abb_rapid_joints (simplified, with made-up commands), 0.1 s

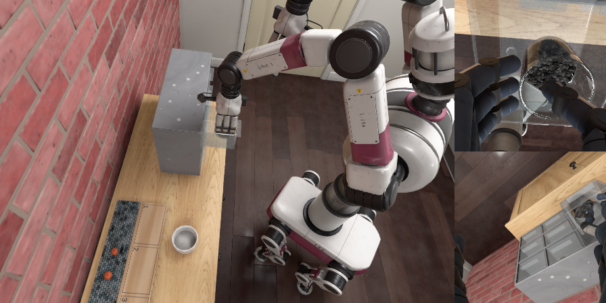R joints 154 -6 50 69 -18 -88 -41, 458 48 501, 0 0 -100, 0 100 0, 126, tips 0 -75 145, 23 74 147, 0 74 147, -23 74 147. L joints 151 -12 -6 100 17 -51 112, 520 215 287, -1 0 -100, 54 -84 -1, 21, tips 0 20 145, 23 -18 147, 0 -18 147, -23 -18 147. Torso joints 243. Camera 217 742 1040, 26 -49 -84, -80 -59 9
T_ROB_R: MoveAbsJ [153.9,-5.7,50.4,68.5,-18.3,-88.4,-41.4], v10, fine, tool0;
T_ROB_R: g_MoveTo 126.1;
T_ROB_R: Set_thumb [0.0,-75.3,145.1];
T_ROB_R: Set_index [23.0,73.6,146.7];
T_ROB_R: Set_middle [0.0,73.6,146.7];
T_ROB_R: Set_ring [-23.0,73.6,146.7];
T_ROB_L: MoveAbsJ [151.4,-11.9,-6.4,100.1,17.0,-51.0,112.3], v10, fine, tool0;
T_ROB_L: g_MoveTo 21.0;
T_ROB_L: Set_thumb [0.0,20.3,144.7];
T_ROB_L: Set_index [23.0,-18.1,146.8];
T_ROB_L: Set_middle [0.0,-18.4,146.8];
T_ROB_L: Set_ring [-23.0,-18.1,146.8];
Set_torso [242.8];

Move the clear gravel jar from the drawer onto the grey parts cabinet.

T_ROB_R: MoveAbsJ [154.0,-5.7,50.5,68.4,-18.2,-88.6,-41.3], v10, fine, tool0;
T_ROB_L: MoveAbsJ [151.1,-11.7,-6.2,100.4,17.0,-50.3,112.3], v50, fine, tool0;
T_ROB_L: g_MoveTo 20.6;
T_ROB_L: Set_thumb [0.0,20.4,144.6];
T_ROB_L: Set_index [23.0,-17.7,146.4];
T_ROB_L: Set_middle [0.0,-17.7,146.4];
T_ROB_L: Set_ring [-23.0,-17.7,146.4];
Set_torso [241.6];
